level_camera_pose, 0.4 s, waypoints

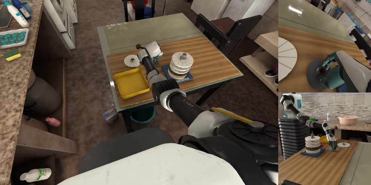R 110 642 655, 0 100 0, 38 0 93, 26, tips 15 24 124, 24 66 125, 6 64 125, -10 43 56, -22 42 50. Base. Camera 670, 1 86 51, 100 -1 0
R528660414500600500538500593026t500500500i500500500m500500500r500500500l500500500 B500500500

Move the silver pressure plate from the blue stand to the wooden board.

R528659414500600500540500592041t500488500i500512500m500514500r500499502l500500502
